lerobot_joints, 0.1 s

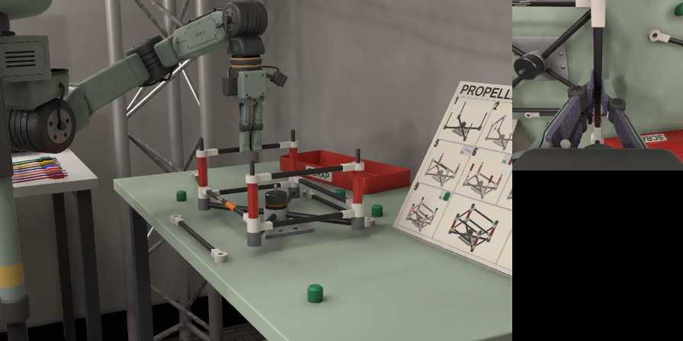R joints -27 105 70 113 -112 -102 102, 576 -224 143, 0 0 -100, 22 98 0, 9. Torso joints 578. Base. Camera -239 -1395 389, 57 80 -21, 81 -58 -3
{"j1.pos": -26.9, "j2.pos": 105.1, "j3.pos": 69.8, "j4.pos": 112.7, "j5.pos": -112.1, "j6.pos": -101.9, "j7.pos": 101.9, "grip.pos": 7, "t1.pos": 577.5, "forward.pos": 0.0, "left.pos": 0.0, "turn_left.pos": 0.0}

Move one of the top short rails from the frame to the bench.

{"j1.pos": -26.9, "j2.pos": 106.4, "j3.pos": 69.1, "j4.pos": 111.8, "j5.pos": -113.4, "j6.pos": -102.2, "j7.pos": 102.3, "grip.pos": 0, "t1.pos": 578.0, "forward.pos": 0.0, "left.pos": 0.0, "turn_left.pos": 0.0}
